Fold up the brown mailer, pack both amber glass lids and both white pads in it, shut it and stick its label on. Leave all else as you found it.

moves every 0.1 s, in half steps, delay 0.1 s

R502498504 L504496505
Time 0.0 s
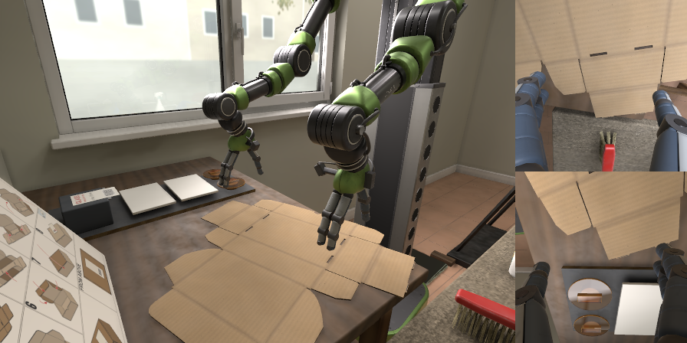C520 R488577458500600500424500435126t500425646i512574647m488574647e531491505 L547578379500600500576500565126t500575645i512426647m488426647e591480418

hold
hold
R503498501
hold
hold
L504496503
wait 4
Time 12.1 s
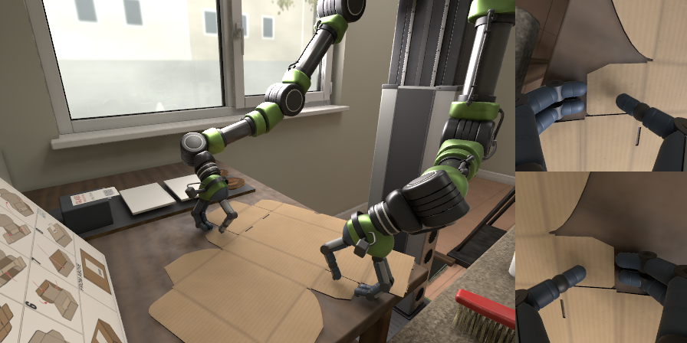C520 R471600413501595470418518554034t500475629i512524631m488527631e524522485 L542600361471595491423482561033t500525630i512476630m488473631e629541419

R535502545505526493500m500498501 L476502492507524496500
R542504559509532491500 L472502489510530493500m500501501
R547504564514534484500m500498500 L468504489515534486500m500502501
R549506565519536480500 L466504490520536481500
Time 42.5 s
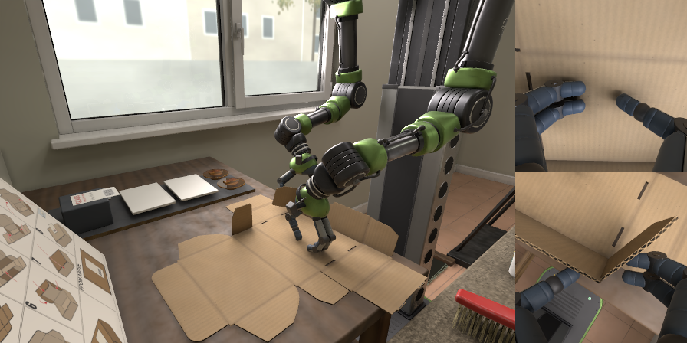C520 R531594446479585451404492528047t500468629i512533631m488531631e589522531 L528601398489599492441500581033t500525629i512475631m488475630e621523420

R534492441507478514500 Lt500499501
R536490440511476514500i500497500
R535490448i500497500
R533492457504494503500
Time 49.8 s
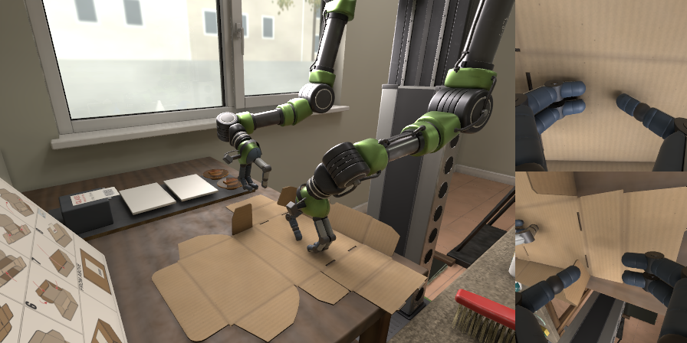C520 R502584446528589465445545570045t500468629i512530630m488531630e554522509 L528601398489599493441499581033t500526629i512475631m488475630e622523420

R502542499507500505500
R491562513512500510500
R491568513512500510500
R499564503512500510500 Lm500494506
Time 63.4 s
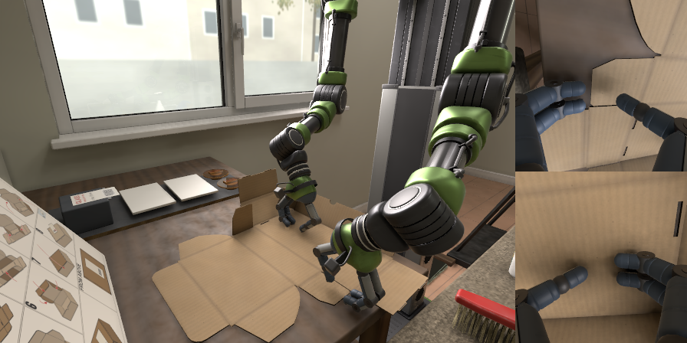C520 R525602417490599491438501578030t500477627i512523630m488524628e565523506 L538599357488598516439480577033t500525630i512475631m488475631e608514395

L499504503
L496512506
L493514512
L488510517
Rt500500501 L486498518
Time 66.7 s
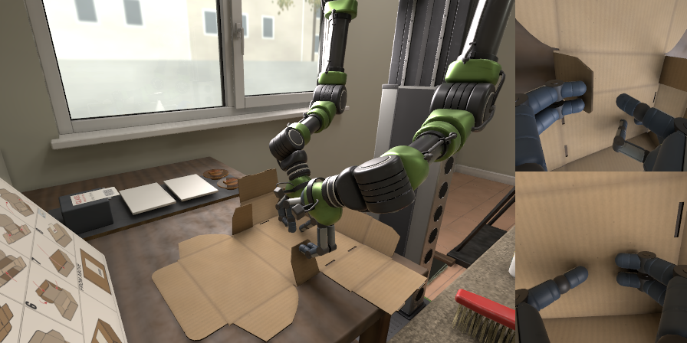C520 R525602417490599491438501579030t500477627i512523630m488524628e565523506 L522581378466591523447461575033t500525630i512475631m488474631e616521409

L609446532484494490500m500501500
L619460542484494490500
L623468547484494490500
L623480551484494490500
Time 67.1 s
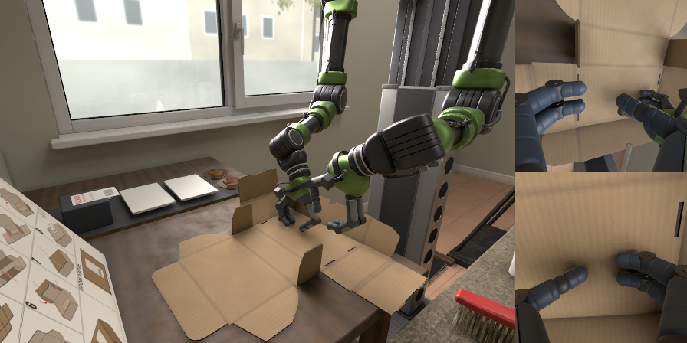C520 R525602417490599491438501579030t500477627i512523630m488524628e565523506 L539573383470594513443471577033t500525630i512475631m488475631e631524423

L622492554485494492500
L620508559488496493500
L617524563490498494500
L615534566490500494500
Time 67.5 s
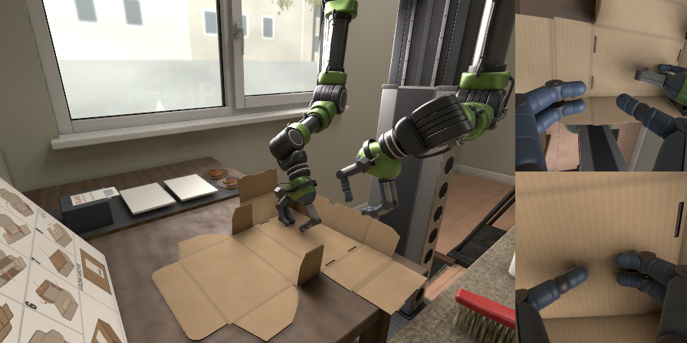C520 R525602417490599491438501579030t500477627i512523630m488524628e565523506 L559572391474596505439479577033t500525630i512475631m488475631e647523438

L611540568491500495500
L592534557493500495500
L558522536
L528510517
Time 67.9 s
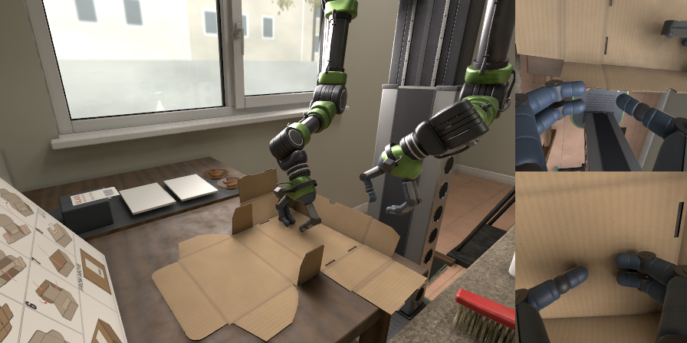C520 R525602417490599491438501579030t500477627i512523630m488524628e565523506 L576577401476597500439485577033t500525630i512475631m488475631e658518452

L509504505
L503502501500500500500
Rt500498502
Rm500501502
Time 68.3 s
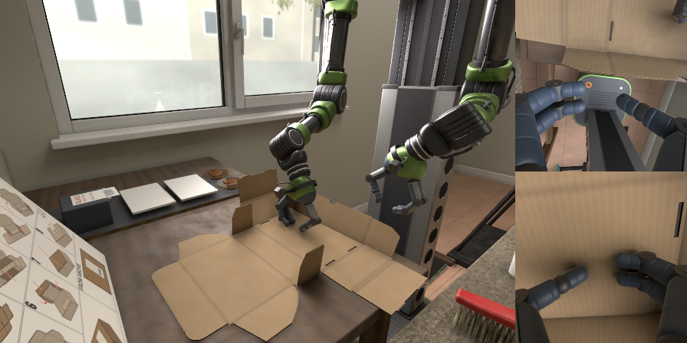C520 R525602418490599491438501579030t500477627i512523630m488524628e565523506 L578578402476597500439485578033t500525630i512475631m488475631e659518453

hold
hold
hold
L500502500
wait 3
L495542504498502505500t500504500i500496500m500496500
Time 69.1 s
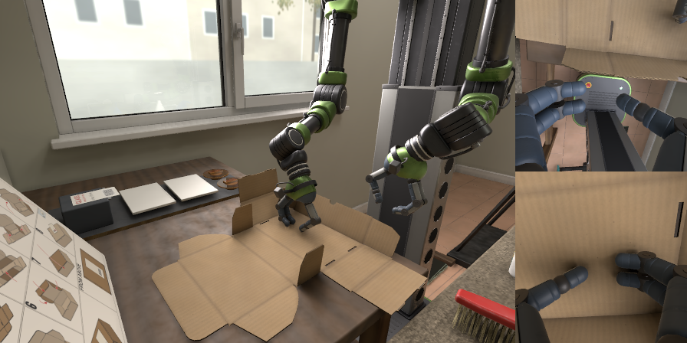C520 R525602418490599491438501579030t500477627i512523630m488524628e565523506 L578579402476597500439485577033t500525630i512475631m488475631e659518453

L491580509496506511500t500507500i500493500m500494500
L484602508493508517500
L478594500491508522500
L471560490487514524500
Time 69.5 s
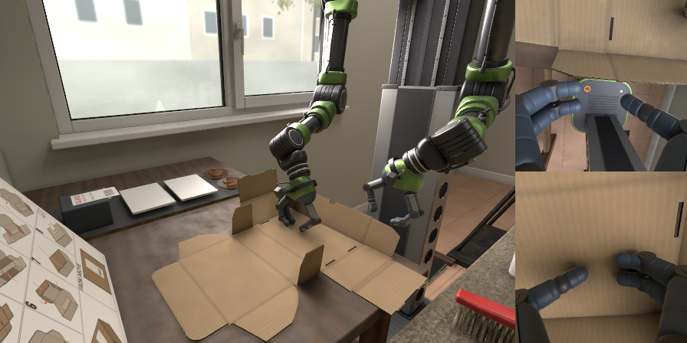C520 R525602418490599491438501579030t500477627i512523630m488524628e565523506 L576590403471596499442483580045t500532630i512469631m488470631e658518452

L469524482483520524500
L474502484481530520500
L481494489479538517500
L487494495478542513500
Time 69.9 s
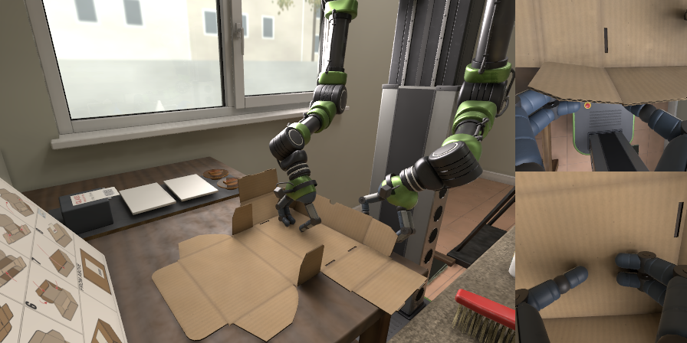C520 R525602418490599491438501579030t500477627i512523630m488524628e565523506 L571595401459591495454484587046t500532630i512468631m488469631e655519450

L488496497477544511500i500501499
L487496500476544510500
L483496502475544508500
L478498506471542505500i500503499
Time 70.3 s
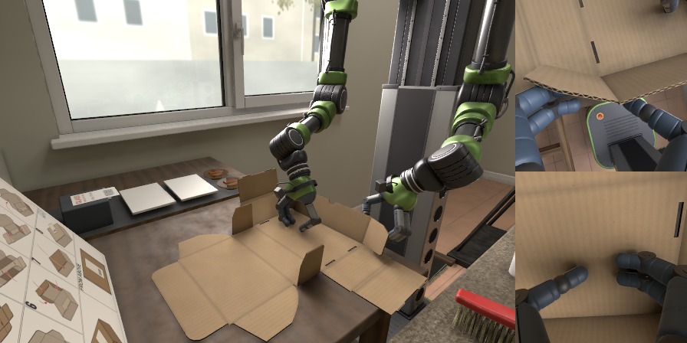C520 R525602417490599491438501579030t500477627i512523630m488524628e565523506 L569594400451587494477494597047t500532630i512467631m488469631e654520448

L474498510471540505500
L465498524476532505500
L458496536482524504500
L453492545484522499500i500503500
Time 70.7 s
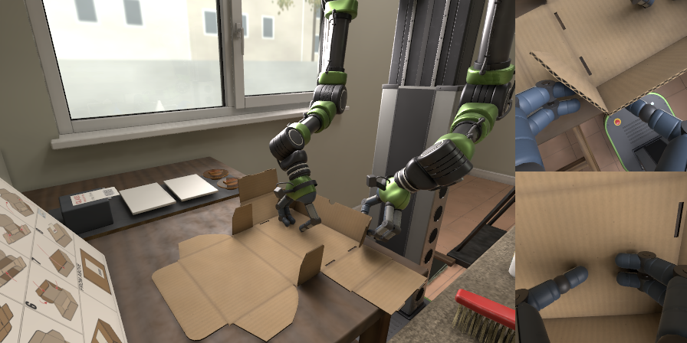C520 R525602417490599491438501579030t500477627i512523630m488524628e565523506 L565594402447585491497508600046t500532630i512468630m488469631e656520444

L452490548484522494500i500503500
L457490545
L466492541496506497500
L477494536509490505500i500501500
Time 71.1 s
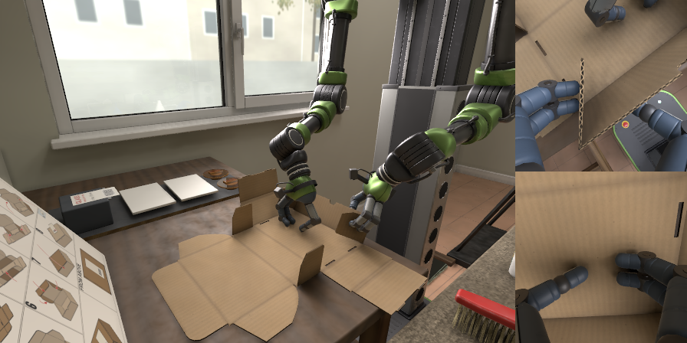C520 R525602417490599491438501579030t500477627i512523630m488524628e565523506 L557592409448585490508516598046t500533630i512470630m488468631e657521439

L486496531517478512500i500499500
L493498523518474514500i500498500
L498500514514478511500
L502500504504496503500t500499500
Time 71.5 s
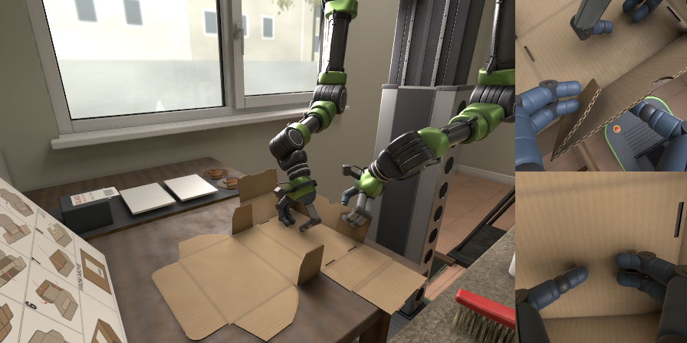C520 R525602417490599491438501579030t500477627i512523630m488524628e565523506 L555592414445583491497509600047t500533630i512470630m488468631e660520439

L502502495493512495500
L502502490483526488500m500502499
L503500488479530484500
L503500488478534482500
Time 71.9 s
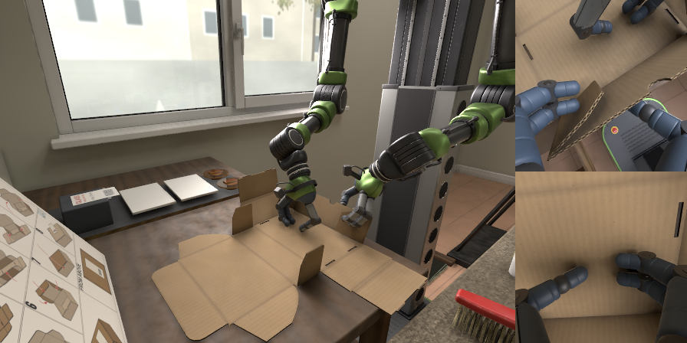C520 R525602417490599491438501579030t500477627i512523630m488524628e565523506 L555592413447584491503513599046t500532630i512469630m488469630e658521438

L505494487478532482500m500501500
L508470489481526485500
L510442493486518489500
L513416498493510495500
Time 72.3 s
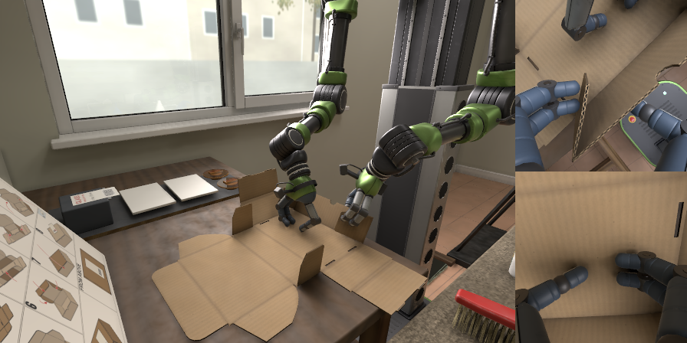C520 R525602417490599491438501579030t500477627i512523630m488524628e565523506 L556590411453587489521523595046t500532630i512469630m488469630e656522436

L513408500
L510430502499502498500
L505460502m500499500
hold
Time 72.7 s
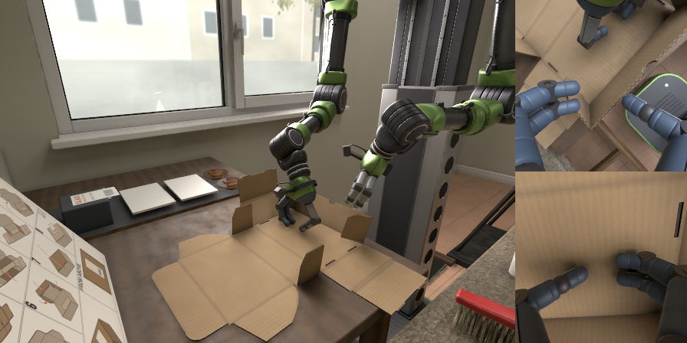C520 R525602417490599491438501579030t500477627i512523630m488524628e565523506 L558577411454588489525525594045t500532630i512469630m488470630e658521437

hold
hold
L500500500
hold
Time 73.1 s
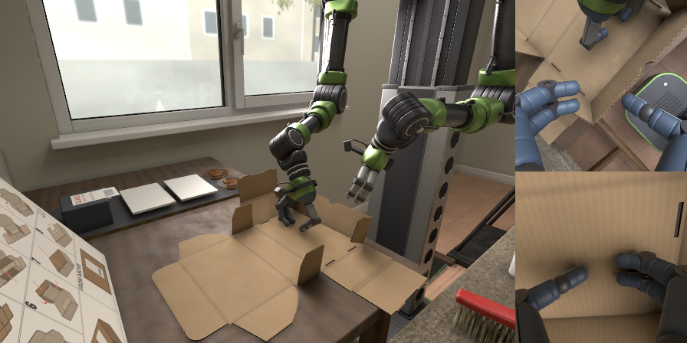C520 R525602417490599491438501579030t500477627i512523630m488524628e565523506 L558576411454588489525525594046t500532630i512469630m488469630e658521437

hold
L500494487509490496500
L501490475520478490500
L500486464527468487500
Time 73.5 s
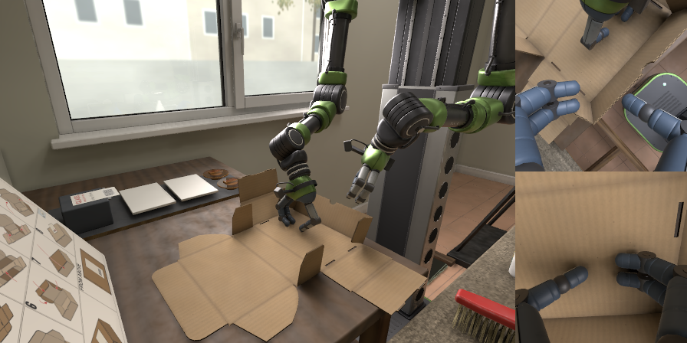C520 R525602417490599491438501579030t500477627i512523630m488524628e565523506 L559575410456589491521520596046t500532630i512469630m488469630e656521437

L500484460528466484500
L500484460530464483500
L502484459530464483500
L502484459530464483500
